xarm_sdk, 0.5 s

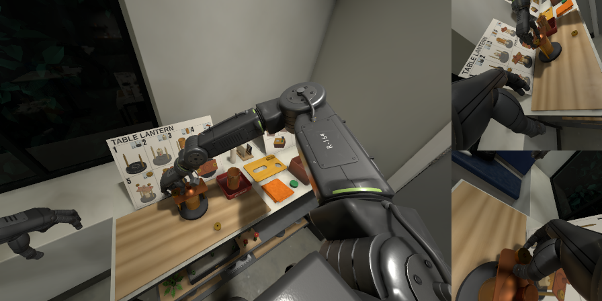R 485 -36 137, 0 -2 -100, 39 92 -2, 19, tips 13 18 104, 13 61 105, 6 37 62, -9 34 55, -19 33 49. L 440 236 206, 0 -1 -100, -52 85 0, 60, tips 13 -3 105, 20 -76 105, 5 -76 105, -9 -34 55, -18 -33 50. Base. Camera 128 -39 591, 67 -37 -64, -49 -87 0
right.set_servo_cartesian([485.0, -36.0, 136.7, -178.9, 0.6, 157.3])
right.set_gripper_position(196)
right.move_thumb(12.8, 17.7, 104.3)
right.move_index(12.7, 60.8, 105.5)
right.move_middle(5.5, 36.9, 62.0)
right.move_ring(-8.5, 34.0, 55.0)
right.move_little(-18.6, 33.4, 48.6)
left.set_servo_cartesian([439.6, 235.7, 205.8, -179.8, -0.4, -148.4])
left.set_gripper_position(635)
left.move_thumb(12.9, -2.9, 104.9)
left.move_index(19.8, -75.9, 105.3)
left.move_middle(4.9, -75.5, 105.4)
left.move_ring(-8.7, -33.5, 55.0)
left.move_little(-18.2, -32.8, 50.0)
base.move(0.0, 0.0, 0.0)

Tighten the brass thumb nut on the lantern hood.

right.set_servo_cartesian([485.0, -37.3, 136.9, -180.0, -0.1, 216.2])
right.set_gripper_position(193)
right.move_thumb(13.5, 18.3, 104.3)
right.move_index(12.7, 59.9, 105.4)
right.move_middle(5.5, 36.9, 62.2)
right.move_ring(-8.5, 33.7, 55.3)
right.move_little(-17.8, 32.5, 50.1)
left.set_servo_cartesian([440.1, 234.4, 205.5, -179.9, -0.4, -148.4])
left.set_gripper_position(639)
left.move_thumb(13.0, -3.0, 104.9)
left.move_index(19.6, -76.3, 105.0)
left.move_middle(4.9, -75.8, 104.5)
left.move_ring(-8.7, -33.7, 54.3)
left.move_little(-17.9, -32.8, 50.0)
base.move(-0.1, -0.1, 0.0)
